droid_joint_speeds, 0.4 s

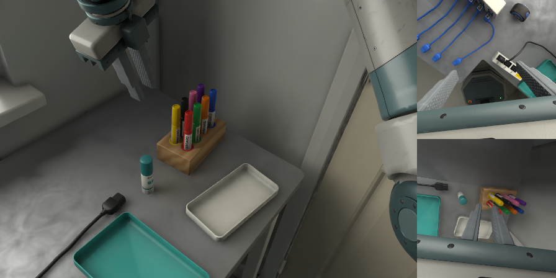R joints -4 127 -1 105 114 -92 58, 395 -605 238, -23 -24 -94, -67 -67 33, 21. L joints 119 -6 -97 55 -61 98 -118, 627 -123 295, 0 0 -100, 0 -100 0, 128. Torso joints 560. Camera 422 -74 611, -21 -70 -68, -97 21 8

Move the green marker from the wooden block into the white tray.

[0.07, 0.13, -0.24, 0.17, -0.07, 0.05, 0.73, 0.83, 0.00, 0.00, 0.00, 0.01, 0.00, 0.00, 0.01, 0.00, 0.000]
